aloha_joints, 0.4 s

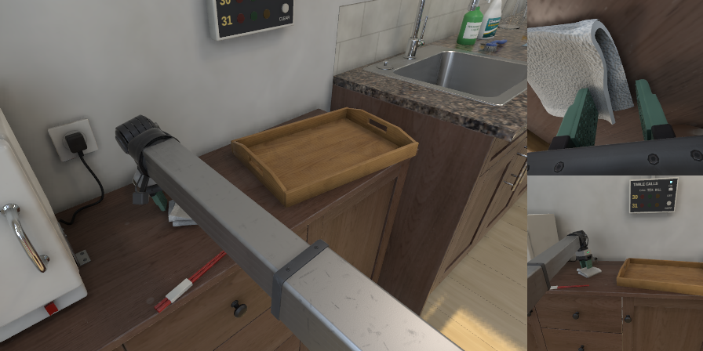R joints -3 94 328 339 -11 -101 34, 1120 25 27, -12 -19 -97, 53 82 -23, 43. Camera 487 239 530, 65 -50 -57, -63 -78 -3
[-0.050, 1.642, 0.328, 0.339, -0.189, -1.771, 0.594, 0.45]

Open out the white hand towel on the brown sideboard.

[-0.039, 1.645, 0.323, 0.334, -0.191, -1.772, 0.582, 0.17]
